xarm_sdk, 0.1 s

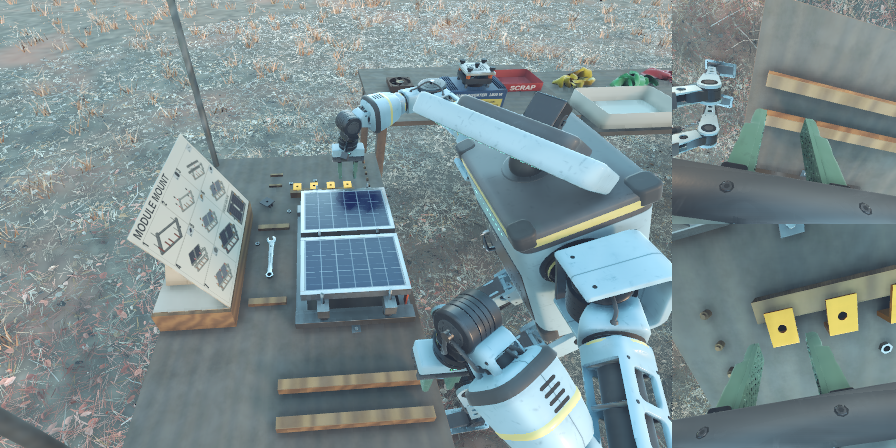R 440 -496 866, 0 0 -100, 100 -1 0, 42. L 365 331 989, 1 0 -100, 100 1 1, 34. Base. Camera 568 590 1643, -6 -73 -69, -100 8 0
right.set_servo_cartesian([440.2, -496.4, 865.8, -179.9, -0.2, 89.3])
right.set_gripper_position(324)
left.set_servo_cartesian([364.7, 331.2, 988.5, 179.3, 0.2, 90.3])
left.set_gripper_position(262)
base.move(0.0, 0.0, 0.0)

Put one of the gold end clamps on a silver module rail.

right.set_servo_cartesian([440.3, -496.2, 861.8, -180.0, -0.2, 89.2])
left.set_servo_cartesian([364.7, 331.1, 988.5, 179.3, 0.1, 90.4])
base.move(-0.2, -0.1, 0.0)
